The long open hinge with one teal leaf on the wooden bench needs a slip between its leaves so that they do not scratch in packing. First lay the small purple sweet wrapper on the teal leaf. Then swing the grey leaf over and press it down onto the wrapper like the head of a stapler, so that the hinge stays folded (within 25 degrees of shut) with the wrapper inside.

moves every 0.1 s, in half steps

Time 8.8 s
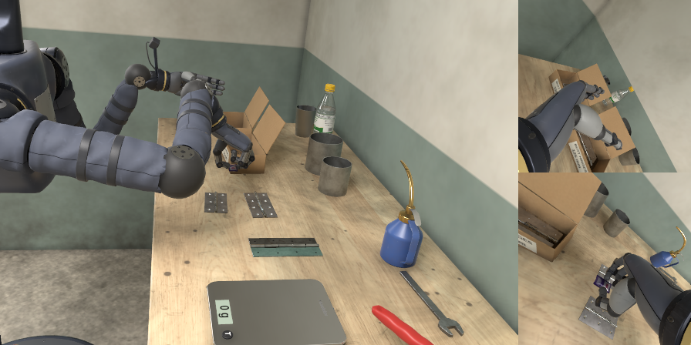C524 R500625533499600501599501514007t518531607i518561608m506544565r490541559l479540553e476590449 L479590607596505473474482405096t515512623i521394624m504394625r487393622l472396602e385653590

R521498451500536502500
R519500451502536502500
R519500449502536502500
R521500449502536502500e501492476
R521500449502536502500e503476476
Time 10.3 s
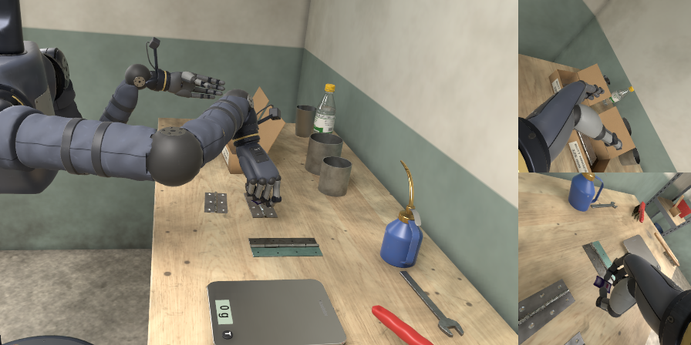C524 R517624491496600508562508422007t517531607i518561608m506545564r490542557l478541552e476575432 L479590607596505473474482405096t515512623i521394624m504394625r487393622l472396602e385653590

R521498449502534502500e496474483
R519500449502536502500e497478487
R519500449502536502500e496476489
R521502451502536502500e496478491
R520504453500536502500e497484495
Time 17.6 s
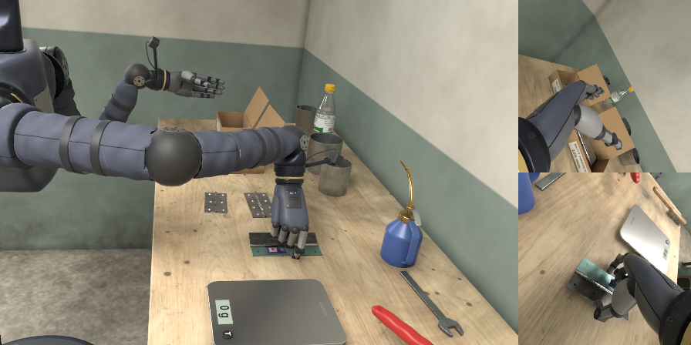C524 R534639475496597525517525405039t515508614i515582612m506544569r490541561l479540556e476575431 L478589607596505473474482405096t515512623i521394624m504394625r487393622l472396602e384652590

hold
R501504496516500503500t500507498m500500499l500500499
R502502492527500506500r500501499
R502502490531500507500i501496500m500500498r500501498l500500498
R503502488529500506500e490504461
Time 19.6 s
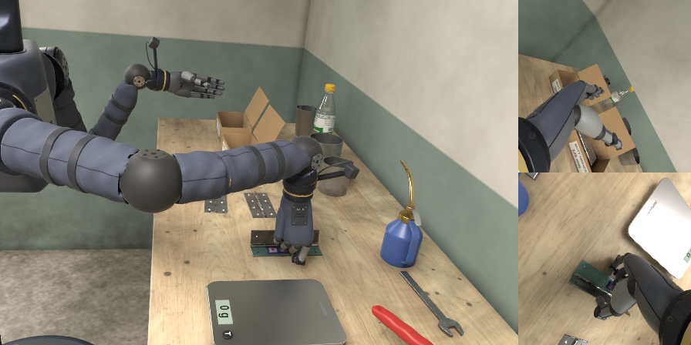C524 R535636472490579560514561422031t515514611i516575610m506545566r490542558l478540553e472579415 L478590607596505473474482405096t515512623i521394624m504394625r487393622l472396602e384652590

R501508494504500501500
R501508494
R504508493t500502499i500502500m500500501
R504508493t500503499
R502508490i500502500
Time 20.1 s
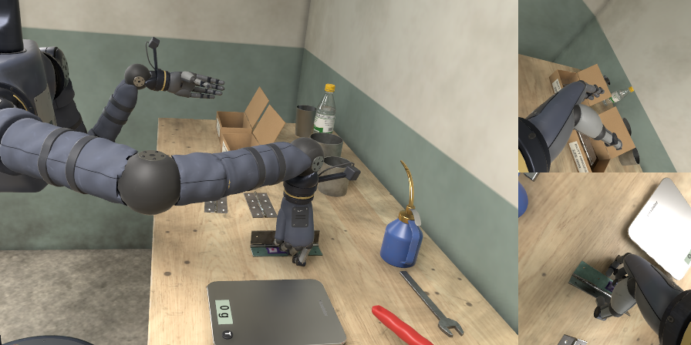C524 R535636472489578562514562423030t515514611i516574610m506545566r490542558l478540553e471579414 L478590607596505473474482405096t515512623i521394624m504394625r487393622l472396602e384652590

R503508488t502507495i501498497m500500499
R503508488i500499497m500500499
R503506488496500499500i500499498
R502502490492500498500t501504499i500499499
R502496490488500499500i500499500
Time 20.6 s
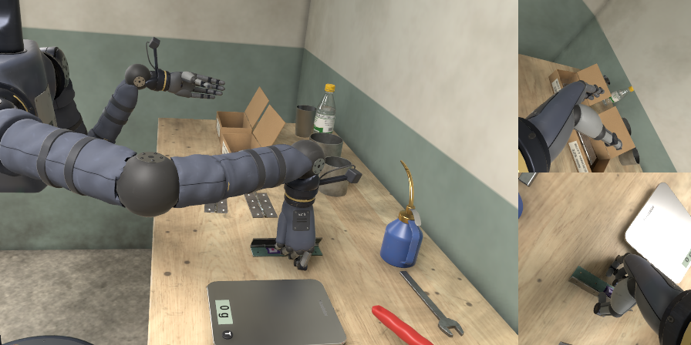C524 R535637468490580559514560421022t516521606i517571606m506545566r490542558l478540553e471579413 L479590606596505473474482405096t515512623i521394624m504394625r487393622l472396602e384653590

R500492490484498499500t500502500
R493490492479500495500t500503500i500498500
R485490495473500494500t501500501i500501501m500500506r500499505l500499504
R483492494471500494500
R484494497470500496500t500499501m500500506
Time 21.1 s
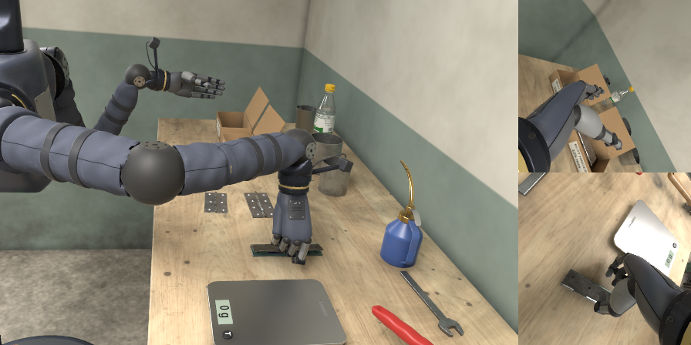C524 R533635465493591541516541410019t517523606i517571607m506544570r490541562l478539556e472575415 L479590607596505473474482405096t515512623i521394624m504394625r487393622l472396602e384652590

R484494497470500496500m500499504r500500502l501500502e509480524
R484494497470500496500t500499500r500500502l501500502
R482494496470500496500r500500502
R482494498470500496500r500500502
R482496496470500496500l500500501
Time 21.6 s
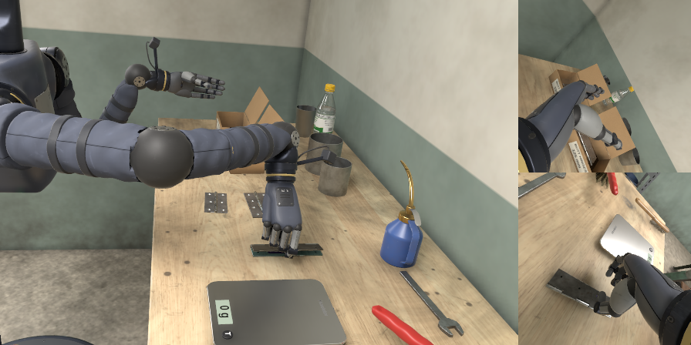C524 R529634463498599513517513402020t517522607i517571607m506543574r490541565l479539559e474571422 L479590607596505473474482405096t515512623i521394624m504394625r487393622l472396602e384652590

R482498496472500496500e505482526
R490498498484500497500e504484519
Re501492506
hold
R500500500500500500500
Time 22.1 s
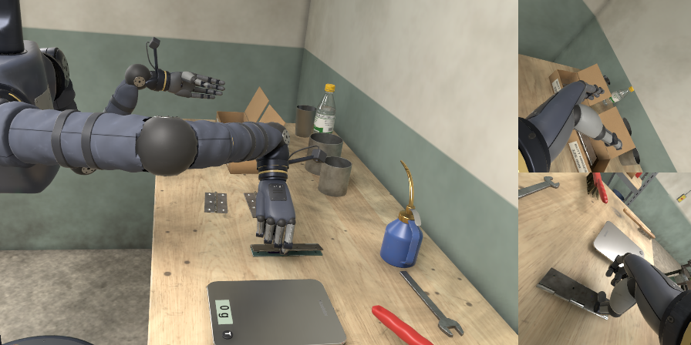C524 R527633462500600500517500402020t517522606i517571607m506543574r490541566l479539560e474569425 L479590607596505473474482405096t515512623i521394624m504394625r487393622l472396602e385653590

R500502500
R500514500
R500526500
R500526500
R498520500
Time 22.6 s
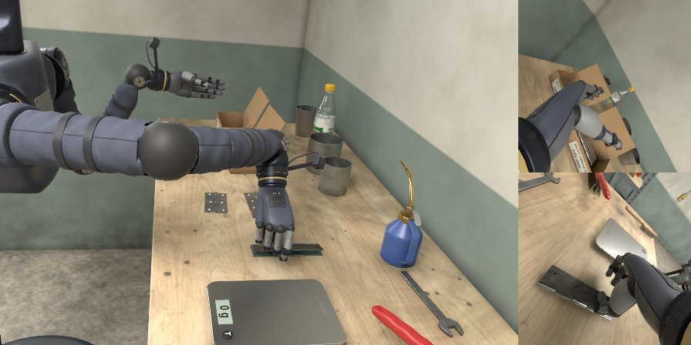C524 R527638462500600500517500402020t517522606i517571607m506543574r490541566l479539560e475571426 L479590607596505473474482405096t515512623i521394624m504394625r487393622l472396602e385653590

R498516500
R500512500
R500510500
Rt500499501
hold
Rt500499502
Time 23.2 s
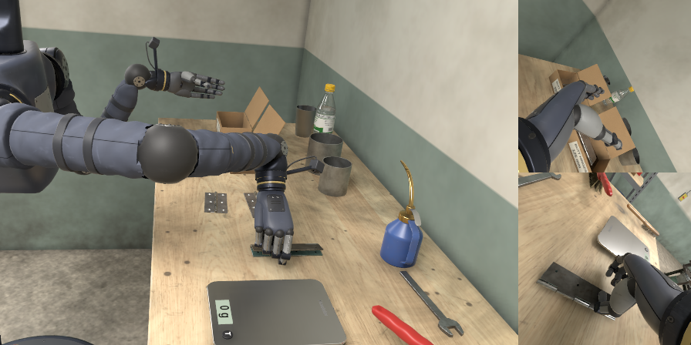C524 R527640463501600501517500402019t517523605i517571607m506543574r490541566l479539560e475572426 L478590607596505473474482405096t515512623i521394624m504394625r487393622l472396602e385653590

R500504498t499496502i499503500
R500486498t499495503
R499466496t499494502i499504500
R493446492499500496500t500496501i500503500e493464486
R488438489500500490500t500497500i500504500e486444479
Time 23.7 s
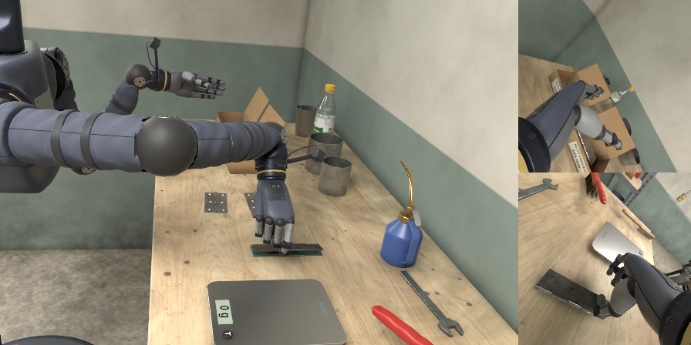C524 R526633462502600500517500402027t516517607i516575607m506543574r490541566l479539560e474568424 L479590606596505473474482405096t515512623i521394624m504394625r487393622l472396602e385653590

R480442481502500480500t499497501i499504502e478448458
R473450476504500470500t499498501e473464443
R469454471505500466500t499496504i499505506e469472436
R468454468505500466500t500496505i500504506
R466454468505500466500t500494508i500505508
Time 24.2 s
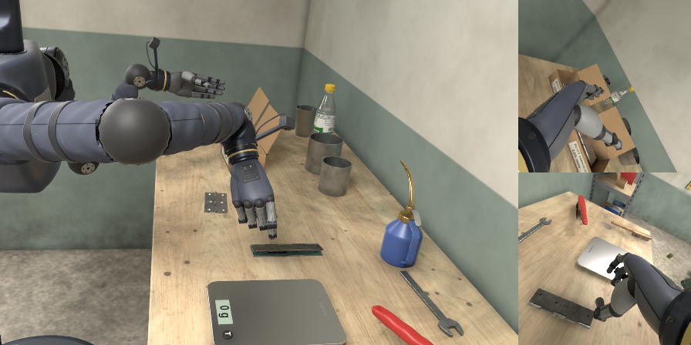C524 R519617454532595505518499402037t515511612i515583614m506543574r490541566l479539560e466558409 L479590606596505473474482405096t515512623i521394624m504394625r487393622l472396602e385653590

R466454468504500464500t500497505
R468456468504502464500t500495508i500504507
R469458471505502466500t500497505i500502504
R471462473504500470500t500496507i500502506
R476468476502500474500t501498504i500503504e470494467
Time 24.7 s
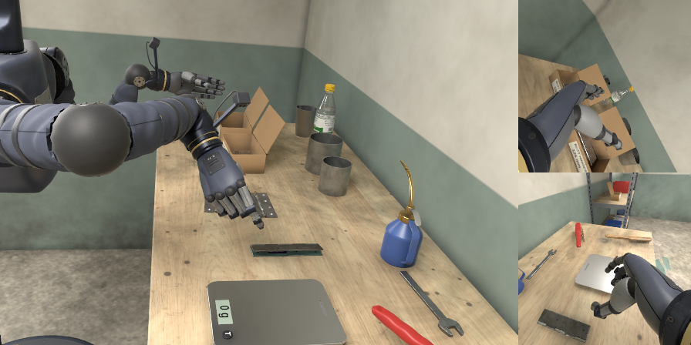C524 R512605446560579508517498401047t515504623i515589624m506543574r490541566l479539560e456556394 L479590606596505473474482405096t515512623i521394624m504394625r487393622l472396602e385653590

R486482487501500484500
Rt502499501
hold
Rt499499500
hold
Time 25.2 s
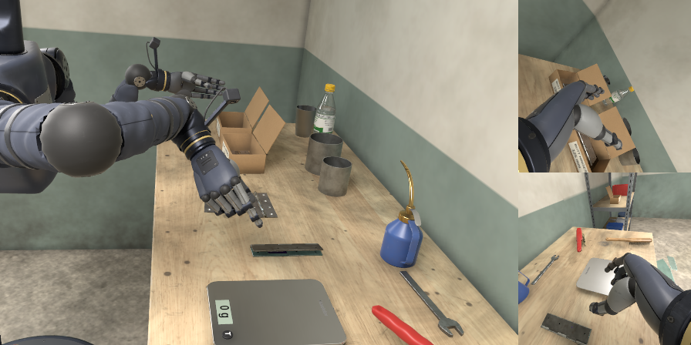C524 R511603445564576509516497401049t517503625i515591626m506543574r490541566l479539560e454555392 L479590607596505473474482405096t515512623i521394624m504394625r487393622l472396602e385653590

hold
hold
R500500500
hold
hold
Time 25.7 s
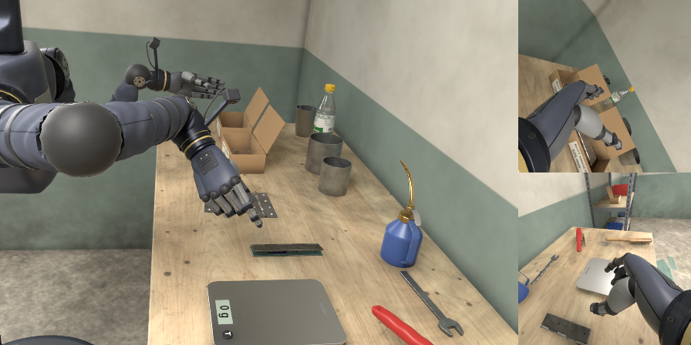C524 R511603445564577509516497401049t515503624i515591626m506543574r490541566l479539560e454555392 L479590607596505473474482405096t515512623i521394624m504394625r487393622l472396602e385653590

hold
hold
hold
hold
hold
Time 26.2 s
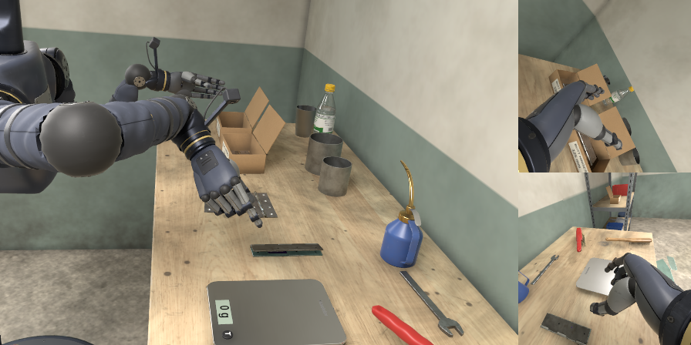C524 R511603445564577509516497401049t515503624i515591626m506543574r490541566l479539560e454555392 L479590607596505473474482405096t515512623i521394624m504394625r487393622l472396602e385653590

done
